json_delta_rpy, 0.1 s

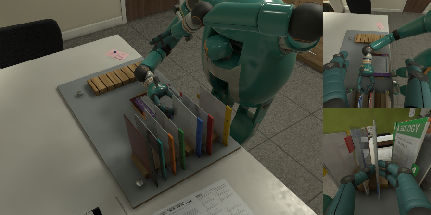R 390 -4 143, 10 98 -16, 99 -12 -9, 0, tips 0 -10 144, 12 8 146, -12 8 146. L 321 -101 387, -9 -71 -70, -99 13 0, 126, tips 0 75 145, 12 -74 147, -12 -74 147. Base. Camera 983 644 947, -47 -57 -67, -77 64 0

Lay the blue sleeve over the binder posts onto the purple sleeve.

{"right": {"position": {"x": -0.3, "y": -12.8, "z": 11.8}}}
